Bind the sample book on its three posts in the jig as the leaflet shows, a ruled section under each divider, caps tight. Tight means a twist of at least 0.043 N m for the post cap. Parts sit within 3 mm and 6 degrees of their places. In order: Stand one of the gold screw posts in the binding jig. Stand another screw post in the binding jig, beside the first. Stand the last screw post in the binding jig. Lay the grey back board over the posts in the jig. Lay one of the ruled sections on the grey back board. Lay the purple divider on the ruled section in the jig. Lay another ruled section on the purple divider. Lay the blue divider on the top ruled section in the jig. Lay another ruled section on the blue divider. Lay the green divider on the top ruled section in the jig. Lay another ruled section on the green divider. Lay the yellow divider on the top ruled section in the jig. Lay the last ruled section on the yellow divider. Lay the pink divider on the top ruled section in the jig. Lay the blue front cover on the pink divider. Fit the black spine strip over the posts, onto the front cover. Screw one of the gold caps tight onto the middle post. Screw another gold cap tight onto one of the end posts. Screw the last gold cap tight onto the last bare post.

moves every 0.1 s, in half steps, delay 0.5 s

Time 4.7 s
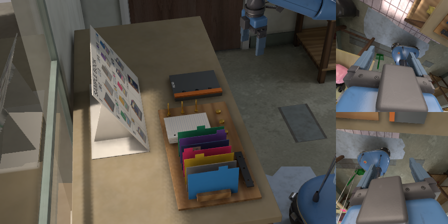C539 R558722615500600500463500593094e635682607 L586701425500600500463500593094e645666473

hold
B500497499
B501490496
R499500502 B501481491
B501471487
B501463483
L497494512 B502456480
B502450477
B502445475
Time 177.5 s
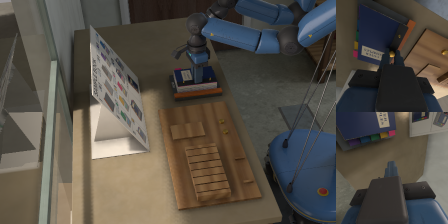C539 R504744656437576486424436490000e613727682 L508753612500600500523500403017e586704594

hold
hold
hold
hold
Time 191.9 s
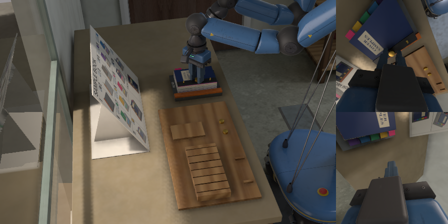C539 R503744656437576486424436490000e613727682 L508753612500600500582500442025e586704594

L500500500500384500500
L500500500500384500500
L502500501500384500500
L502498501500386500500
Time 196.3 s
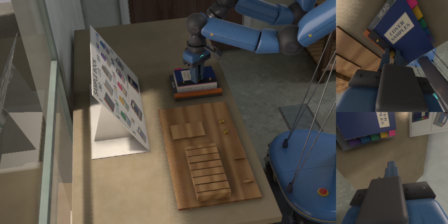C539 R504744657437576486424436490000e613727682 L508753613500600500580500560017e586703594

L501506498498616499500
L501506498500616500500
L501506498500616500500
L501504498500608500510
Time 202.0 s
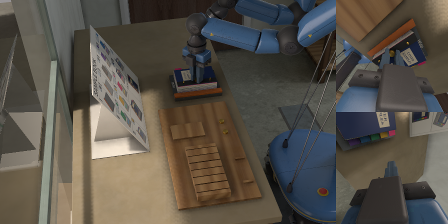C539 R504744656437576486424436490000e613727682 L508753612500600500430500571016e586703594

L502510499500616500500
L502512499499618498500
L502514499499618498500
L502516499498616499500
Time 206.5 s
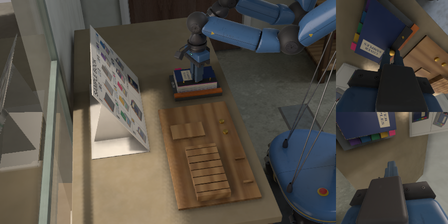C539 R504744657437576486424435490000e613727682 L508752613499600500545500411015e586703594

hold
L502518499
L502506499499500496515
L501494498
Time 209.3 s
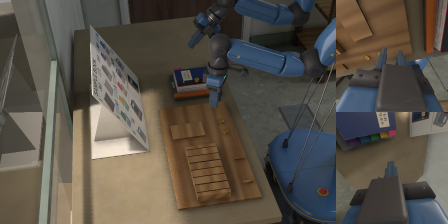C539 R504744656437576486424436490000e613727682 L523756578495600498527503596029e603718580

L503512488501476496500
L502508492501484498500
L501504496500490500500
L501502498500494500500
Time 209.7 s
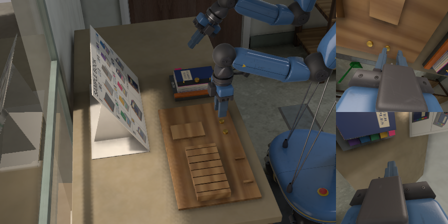C539 R504744656437576486424436490000e613727682 L527759570497600499472500596029e606719576

hold
hold
hold
hold
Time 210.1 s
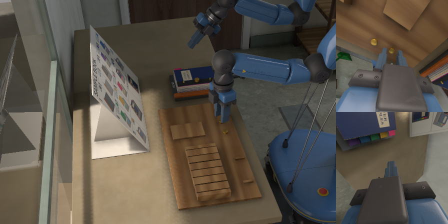C539 R503744656437576486424436490000e613727682 L527762567500600500454500589029e606719575

L499506502
L499514502
L502514501
L500512500
L500508500
L500504500
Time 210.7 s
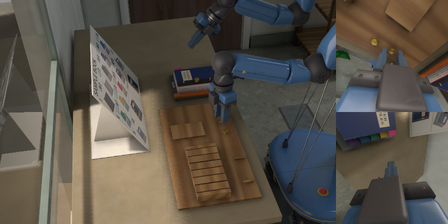C539 R504744656437576486424436490000e613727682 L527762567500600500451500587029e606719575

L502502501
L502500501500500500470
hold
L500500500
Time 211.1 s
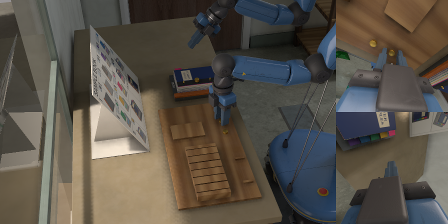C539 R504744656437576486424436490000e613727682 L527765567500600500451500587029e606719575

hold
hold
hold
hold
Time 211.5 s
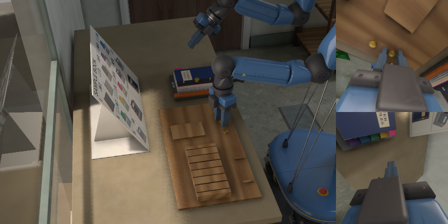C539 R504744656437576486424436490000e613727682 L527766567500600500451500587029e606719575

hold
hold
hold
L499486502500488500500
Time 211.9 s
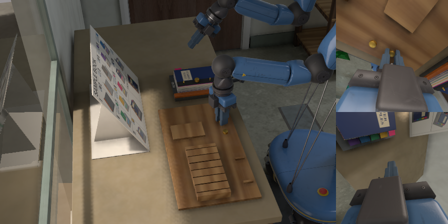C539 R504744656437576486424436490000e613727682 L527766567500600500451500587016e606719575

L498474506499476502500
L494464513501464504500
L490458518500452506500
L481466530501442504500
L470478543503436503500
L463480554505426504500
L458480563507416506500
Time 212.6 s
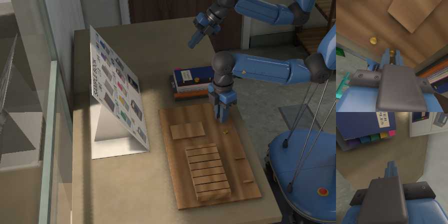C539 R503744656437576486424436489000e613727682 L527762568499600500441499581016e606719576

L453480567507408506500
L452480569507406506500
L454480570505406506500
L455484568505408504500
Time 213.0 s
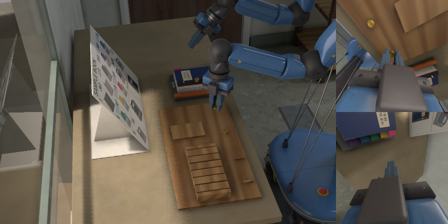C539 R504744656437576486424436490000e613727682 L522756576496600500411496545016e603718578

L457492560506418500500
L462498551505428497500
L469500541506442495500
L476502532505454497500
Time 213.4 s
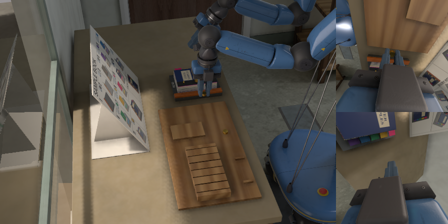C539 R504744656437576486424436490000e613727682 L512751591492600499403492477016e595713584

L482502524502466499500
L489500517502476499500
L492500512502484499500
L496500507501490498500
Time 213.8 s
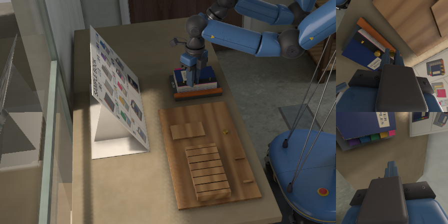C539 R503744656437576486424436490000e613727682 L503750604494600498433494426016e586704590

L497500503500494500500
L499500502
hold
hold
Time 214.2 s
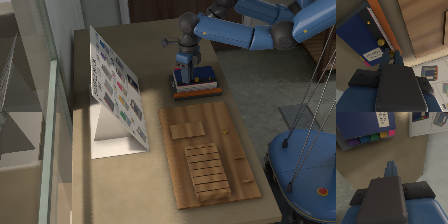C539 R504744656437576486424436490000e613727682 L499751609496600499452498412016e580698593

hold
L490500505501500496500
L480500511502500492500
L485500508
L495502503
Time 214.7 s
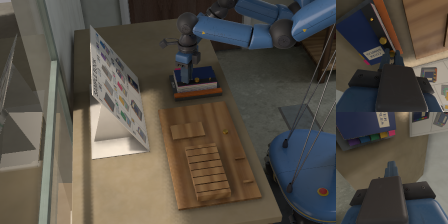C539 R504744656437576486424436490000e613727682 L499751609496600499456498410016e579696594

L500504500500500500500
L502504501
L500504500
L500506500
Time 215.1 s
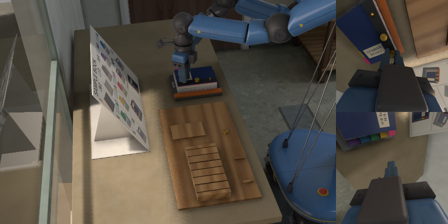C539 R504744656437576486424436490000e613727682 L496751611500600500456500410016e575691595

L500506500
hold
hold
hold
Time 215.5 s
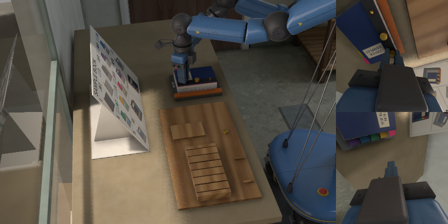C539 R504744656437576486424436489000e613727682 L496752611500600500456500410016e574690595

L500502500
L500504500500528500500
L502506499500574500500
L502508499500604500500
L502508499500614500500
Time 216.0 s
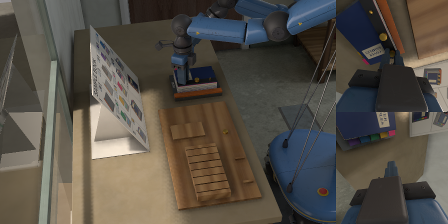C539 R504744656437576486424436490000e613727682 L496753611500600500456500410016e574690595

L502508499501616498500
L502508499501618498500
L502508499500618500500
L502508499498616499500
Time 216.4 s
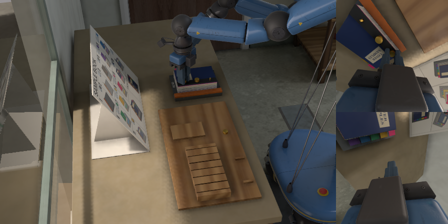C539 R504744656437576486424436490000e613727682 L496753611500600500426500432016e574690595

L502508501498616499500
L502508501501616498500
L501508498501618498500
L501508498501618498500
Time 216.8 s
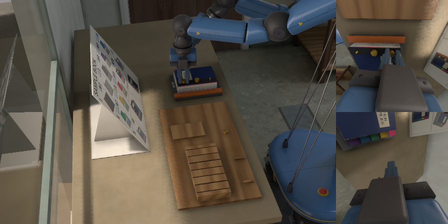C539 R504744656437576486424436490000e613727682 L496753611500600500401500514016e574690595

L502506499500616500500
L502506501500616500500
L502506501498616499500
L502506501498616499500
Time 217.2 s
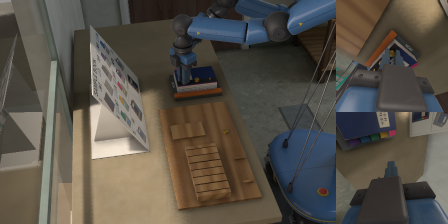C539 R504744656437576486424436490000e613727682 L496753611500600500448500585016e574690595

L502506499501618498500
L502506499501618498500
L502506501500616500500
L502506501500618500500
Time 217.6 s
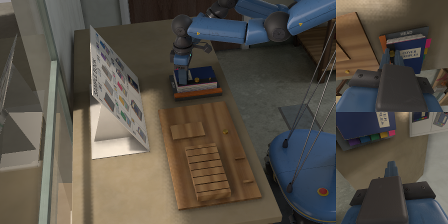C539 R504744656437576486424436490000e613727682 L496753611500600500533500594016e574690595

L502506501501616498500
L502506501501616498500
L502506499500618500500
L502506499500618500500
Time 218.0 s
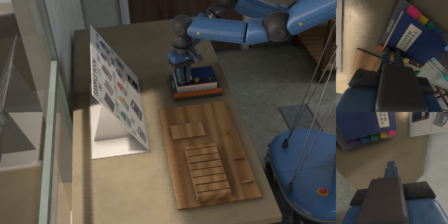C539 R504744656437576486424436490000e613727682 L496753611500600500594500534016e574690595

L502506499500616500500
L502504501498616499500
L502504501499590498510
L502504499501544498509
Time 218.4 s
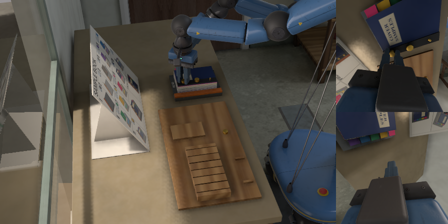C539 R504744656437576486424436490000e613727682 L496753611500600500586500448016e574690595

L502504499
hold
hold
hold
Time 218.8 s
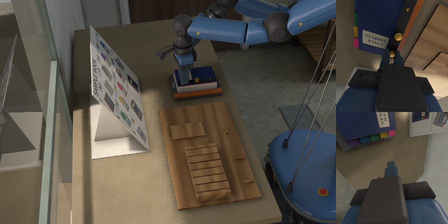C539 R504744656437576486424436490000e613727682 L496753611500600500517500401016e575690595

hold
hold
hold
L500498500500450500500
L500496500500402500500
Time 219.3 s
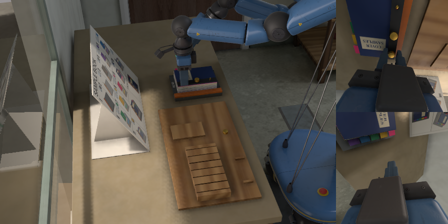C539 R504744656437576486424436490000e613727682 L496754611500600500506500400025e574690595

L500496500500386500500
L500498500498384499500
L500500500498386499500
L499500502500386500500
L500500500500384500500
L500498500500384500500
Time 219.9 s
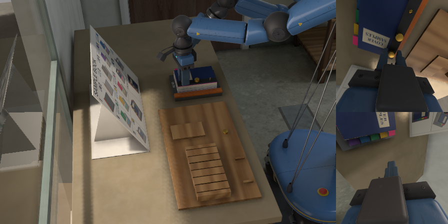C539 R504744656437576486424436490000e613727682 L496754611500600500542500409025e574690595

L500498500500386500500
L502500501500386500500
L502500501500386500500
L502500501500386500500
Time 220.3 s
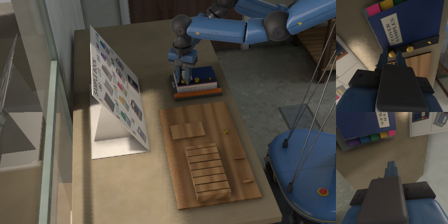C539 R504744656437576486424436490000e613727682 L496753611500600500597500475025e574689595

L500500500500384500500
L500500500500384500500
L500498500500384500500
L500498500500384500500
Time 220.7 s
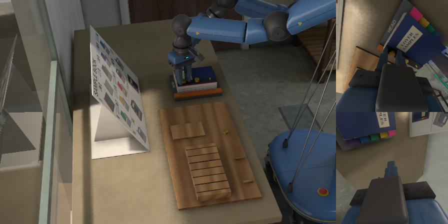C539 R504744656437576486424436490000e613727682 L496753611500600500581500559025e574690595

L500500500500386500500
L500500500500386500500
L500498500500386500500
L500498500500384500500
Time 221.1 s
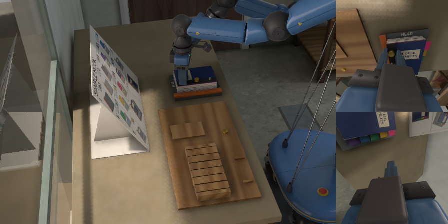C539 R504744656437576486424436490000e613727682 L496753611500600500505500600025e574690595

L501500498500384500500
L502500499500386500500
L502500501500386500500
L499500502500386500500
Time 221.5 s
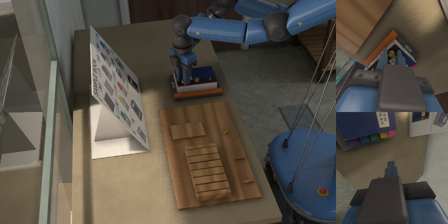C539 R504744656437576486424436490000e613727682 L496753611500600500426500567025e574690595

L500498500500384500500
L500498500500392500475
L500500500500434500500
L500500500500478500500
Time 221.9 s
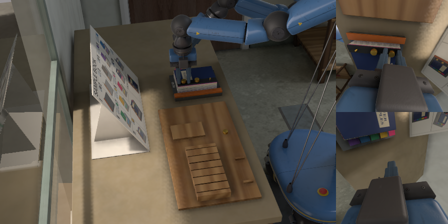C539 R504744656437576486424436490000e613727682 L496753611500600500401500485025e574690595

hold
hold
hold
L500500500500508500500
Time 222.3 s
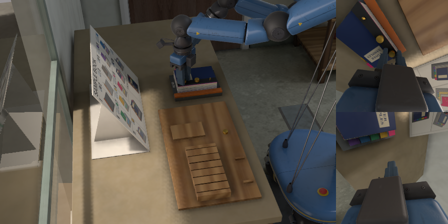C539 R504744656437576486424436490000e613727682 L496753611500600500447500415025e574690595

L502502501500550500500
L502506501500594500500
L502508501500612500500
L502506499500614500500
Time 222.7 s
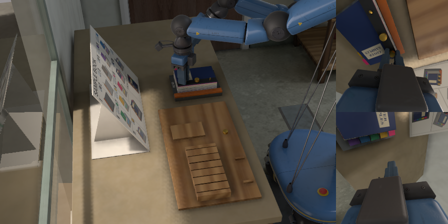C539 R504744656437576486424436490000e613727682 L496753611500600500456500410016e574690595

L502506499500616500500
L500506500501616498500
L500506500501614498500
L502506501500616500500
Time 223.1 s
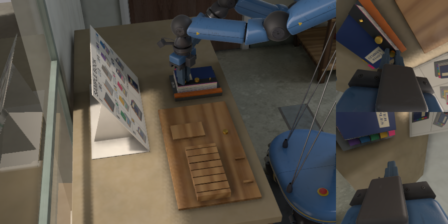C539 R504744656437576486424436490000e613727682 L496753611500600500426500433016e574689595

L502506501500616500500
L502506501500616500500
L502506499501614498500
L502506499501616498500
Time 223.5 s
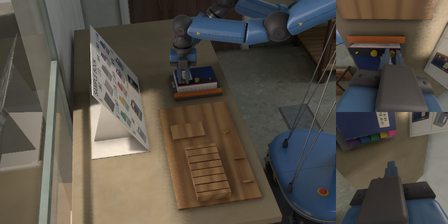C539 R504744656437576486424436490000e613727682 L496753611500600500401500514016e574689595

L502506501500616500500
L502506501500616500500
L502506501498616499500
L502506501499616498500
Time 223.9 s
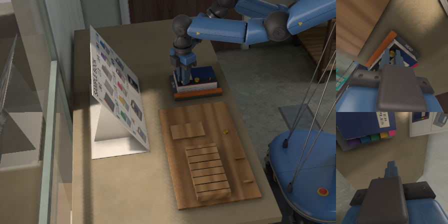C539 R504744656437576486424436490000e613727682 L496753611500600500449500586016e574690595

L502506499501616498500
L502506499501616498500
L502506499500614500500
L502506501500616500500
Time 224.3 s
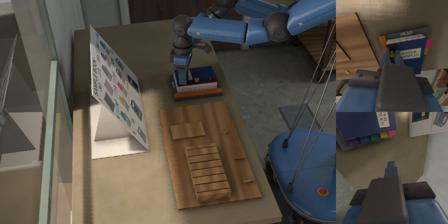C539 R504744656437576486424436490000e613727682 L496754611499600500534500594016e574690595

L502506501501616498500
L502506499499616498500
L502506499500616500500
L502506499500616500500
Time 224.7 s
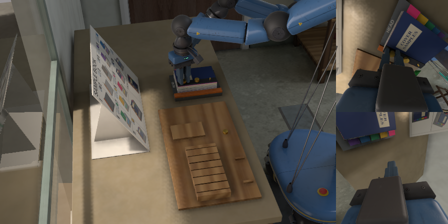C539 R504744656437576486424436490000e613727682 L496754611500600500594500533016e574690595

L502504499500614500500
L500504500501606498510
L500504500499566498508
L502504499500522500500
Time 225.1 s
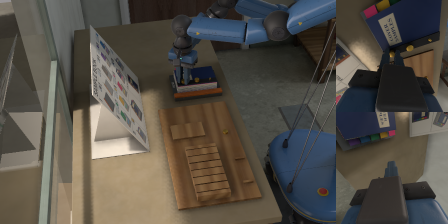C539 R504744656437576486424436490000e613727682 L496754611500600500585500448016e574689595

L502504499500504500500
L500500500
hold
hold
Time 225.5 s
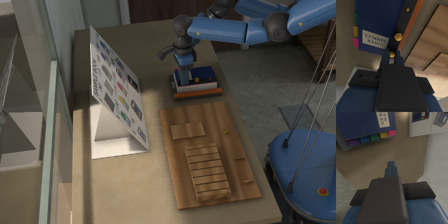C539 R504744656437576486424436490000e613727682 L496754611500600500516500401016e574690595

hold
L500498500500450500500
L500496500500402500500
L501496498500388500500
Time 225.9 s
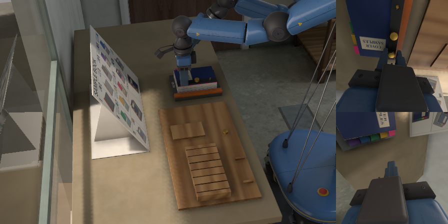C539 R503744656437577486424436490000e613727682 L496754611500600500506500400024e574690595

L501498498500386500500
L500498500499384502500
L500498500499384502500
L502500501500384500500
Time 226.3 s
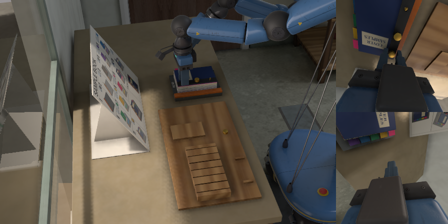C539 R504744656437576486424436490000e613727682 L496754611500600500532500405024e574689595

L500500500500386500500
L500500500500386500500
L500498500500384500500
L500498500500384500500
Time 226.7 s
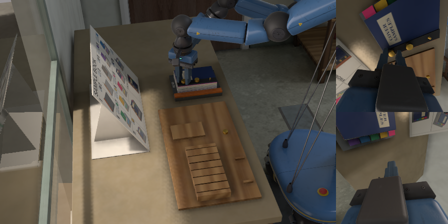C539 R504744656437576486424436490000e613727682 L496753611500600500593500464024e574690595

L500498500500386500500
L502500501500386500500
L502500501500384500500
L500500500500384500500
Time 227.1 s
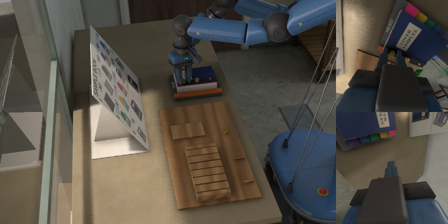C539 R504744656437576486424436490000e613727682 L496754611500600500587500550024e575690595

L500498500500384500500
L500500500500386500500
L500500500500386500500
L500500500499384502500
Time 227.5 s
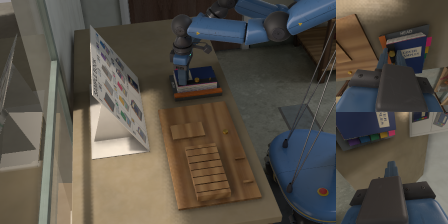C539 R504744656437576486424436490000e613727682 L496753611500600500516500599024e574690595

L502500501499384502500
L502500501500386500500
L500498500500386500500
L500498500500386500500
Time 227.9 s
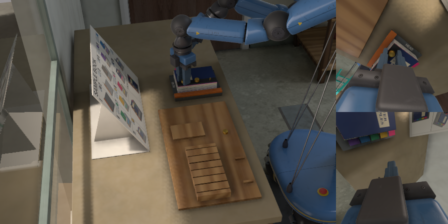C539 R504744656437576486424436490000e613727682 L496753611500600500434501575024e574689595

L500500500500384500500
L500500500499384502500
L500500500499394502475
L502500501500434500500
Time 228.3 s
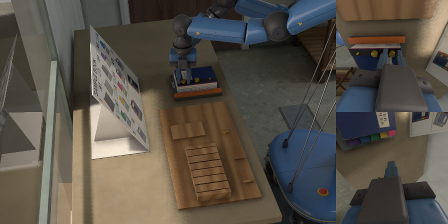C539 R504744656437576486424436490000e613727682 L496753611500600500400500496024e574690595

L500498500500478500500
hold
hold
hold
